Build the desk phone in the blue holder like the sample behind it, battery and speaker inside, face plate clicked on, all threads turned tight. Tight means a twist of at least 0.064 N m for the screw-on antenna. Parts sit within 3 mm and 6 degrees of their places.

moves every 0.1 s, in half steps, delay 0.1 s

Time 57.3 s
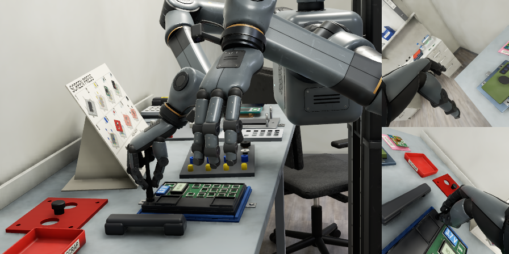C513 R472596545500600498400500503004t517536623i524557624m506556624r487542556e491513632 L509554449501600500540500592096t517513622i529394623m506393625r482393621e596554478

R500502500503588500500t501513496i500493498m500494497r500501500
R500502500501572499500t500505499i500498499m500498499r500501500
R500502500501552499500t500499500i500501500m500501500r500499500e518518462
R501502501501528499500t500499500i500501500m500501500r500499500
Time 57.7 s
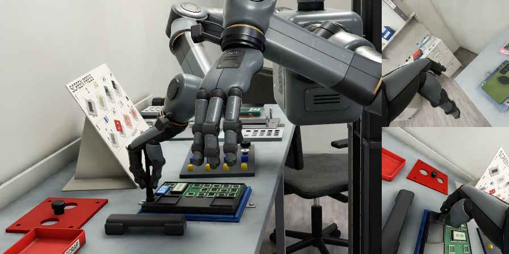C513 R472597545500600499418500558006t516535623i524558625m506557625r486543556e496519618 L509554449501600500540500592096t517513622i529394623m506393625r482393621e596554478

Rt500498500i500502500m500502500
Rt500498500i500502500m500502500
Rt500494500i501505500m500507500r500500502
Rt501493500i501508500m500509500r500499505
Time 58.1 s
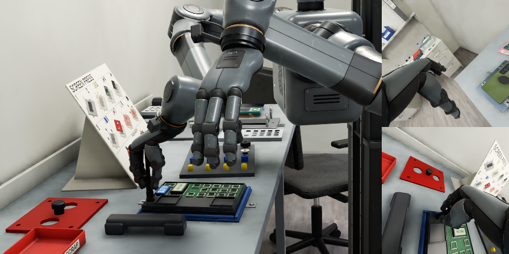C513 R472597545501600500423500564011t516533624i525560625m506559625r487542556e497520615 L509554449501600500540500592096t517513622i529394623m506393625r482393621e596554478

Rm500507500r500498506
Ri500504500r500498506
Rt500499500i500501500r500500505
R499498501499496501500r500500504
